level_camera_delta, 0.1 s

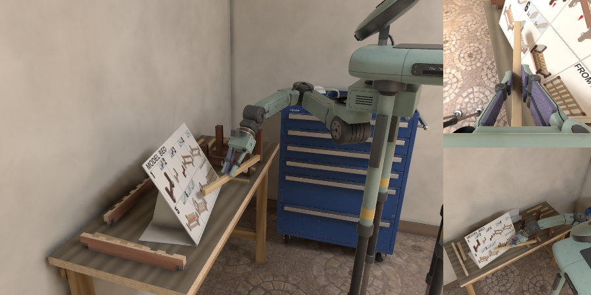R 18 537 1148, -41 72 -56, -81 0 59, 15. Base. Camera 660, -1 36 93, 100 2 0

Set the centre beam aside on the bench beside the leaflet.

R489524455500481500485
